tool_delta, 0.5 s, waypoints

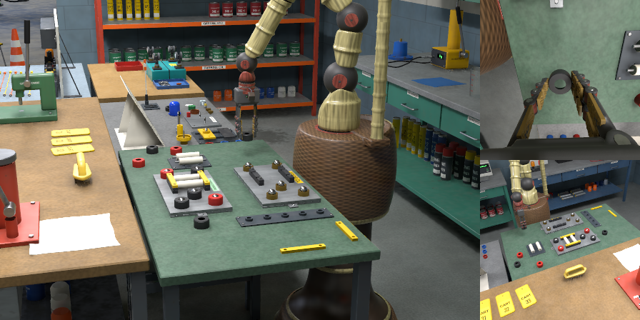R 26 740 2642, 0 100 1, -97 1 -26, 46. Base. Camera 832, 0 31 95, 100 0 0

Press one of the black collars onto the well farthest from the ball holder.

R686450503500501500493 B500500500
